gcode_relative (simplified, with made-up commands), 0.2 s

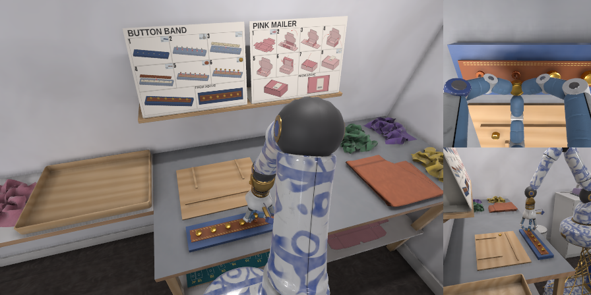R 399 -101 55, 0 0 -100, 51 86 0, 15, tips 0 -16 133, 13 8 133, -13 7 133. Base. Head -15 41. Camera 21 130 769, 73 -19 -66, -26 -97 0

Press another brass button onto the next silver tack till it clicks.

G91 G1 X-0.7 Y-0.3 Z-0.6 A0.0 B0.0 C0.0 S0.0
M100 (index) 1.3 -0.5 0.4
